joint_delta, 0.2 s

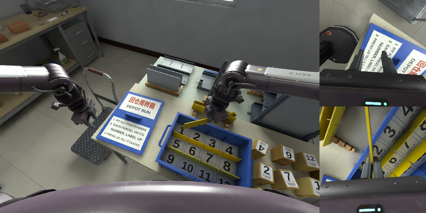R joints 99 52 -115 108 -72 -2 41, 447 -247 959, 2 -2 -100, -97 -24 -1, 3. L joints -53 128 27 111 -53 10 49, 432 324 963, 0 0 -100, 100 0 0, 40. Torso joints 811. Base. Head 0 54. Camera 129 0 1513, 58 0 -81, 0 -100 0

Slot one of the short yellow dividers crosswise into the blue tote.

R510481484536509491462497 L499500500499501500500500 B500500500
